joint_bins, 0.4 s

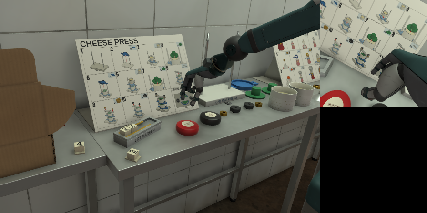R joints 84 7 114 19 26, 147 -527 82, 28 -7 -96, -25 -97 0, 25, tips 15 19 124, 15 74 125, 6 44 74. Torso joints 458. Base. Camera 830 17 430, -65 -64 -40, -72 69 5

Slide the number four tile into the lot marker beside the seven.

128 128 128 128 128 66 128 128 128 128 128 128 128 128 128 128 162 128 125
